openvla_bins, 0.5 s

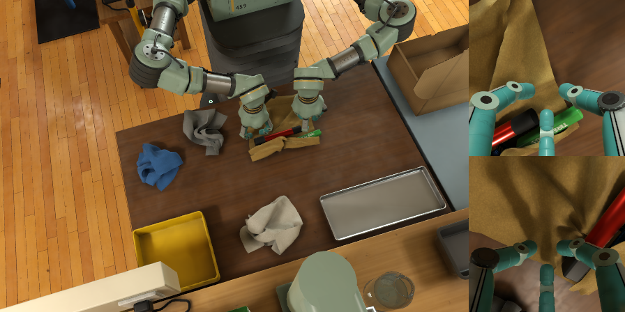R 67 -85 1281, 8 41 91, 27 87 -42, 27, tips 0 -22 147, 19 11 146, -19 11 146. L 240 -118 1278, 16 39 91, 95 -32 -3, 33, tips 0 24 146, 21 -12 146, -21 -12 146. Base. Camera 1953, -7 -41 -91

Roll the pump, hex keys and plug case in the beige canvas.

129 130 132 128 128 128 51 128 128 128 128 128 128 127 129 129 128 130 132 128 128 128 59 128 128 128 128 128 128 128 128 128 128 128 128
